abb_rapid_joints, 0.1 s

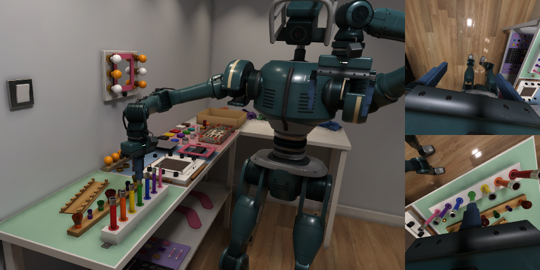R joints 47 64 -49 96 75 -91 -60, 450 -375 146, 2 6 -100, 100 -7 2, 0. L joints 133 43 -103 107 -56 98 -117, 377 175 438, 0 0 -100, 0 -100 0, 110. Torso joints 459. Base. Camera 1166 226 556, -85 -45 -27, -48 88 5
T_ROB_R: MoveAbsJ [47.1,63.8,-49.0,96.4,75.2,-90.5,-60.4], vmax, fine, tool0;
T_ROB_R: g_MoveTo 0.0;
T_ROB_L: MoveAbsJ [132.6,43.4,-102.5,107.0,-55.8,97.9,-117.3], vmax, fine, tool0;
T_ROB_L: g_MoveTo 110.0;
Set_torso [459.2];
Set_base [0.0,0.0,0.0];

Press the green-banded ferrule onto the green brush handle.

T_ROB_R: MoveAbsJ [47.1,63.9,-49.0,96.2,75.9,-91.1,-60.5], vmax, fine, tool0;
T_ROB_R: g_MoveTo 40.0;
T_ROB_L: MoveAbsJ [132.7,43.1,-102.4,106.6,-55.7,98.1,-117.4], vmax, fine, tool0;
Set_torso [458.1];
Set_base [-0.1,0.0,0.0];
